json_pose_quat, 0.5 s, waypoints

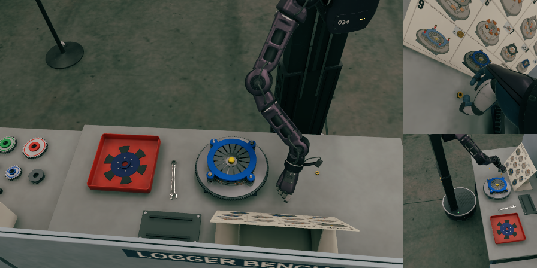R 486 -273 885, 0 0 -100, 82 -57 0, 14, tips 14 20 90, 15 58 91, 6 36 62, -8 34 55, -18 33 50. Base. Camera 1072 -592 2170, -58 3 -81, 16 98 -7
{"arm": {"position": [0.486, -0.273, 0.885], "rotation": [0.002, -0.887, -0.462, 0.001], "gripper": 0.014, "thumb": [0.014, 0.020, 0.090], "index": [0.015, 0.058, 0.091], "middle": [0.006, 0.036, 0.062], "ring": [-0.008, 0.034, 0.055], "little": [-0.018, 0.033, 0.050]}, "base": [0.000, 0.000, 0.000]}

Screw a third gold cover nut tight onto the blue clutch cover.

{"arm": {"position": [0.486, -0.272, 0.850], "rotation": [0.002, -0.832, -0.554, 0.002], "gripper": 0.015, "middle": [0.005, 0.036, 0.063], "ring": [-0.008, 0.034, 0.056]}}
